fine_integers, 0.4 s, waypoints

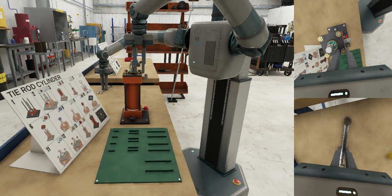R 485 -628 9, 0 0 -100, -65 76 0, 17. L 511 -46 253, 0 0 -100, -81 58 0, 25. Base. Camera 962 745 430, -50 -80 -33, -85 53 1
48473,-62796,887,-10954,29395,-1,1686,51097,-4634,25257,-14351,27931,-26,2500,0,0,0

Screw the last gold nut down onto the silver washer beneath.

48461,-62825,743,-10967,29398,-3,3,51074,-4587,25300,-12273,28892,39,0,-1,-3,1
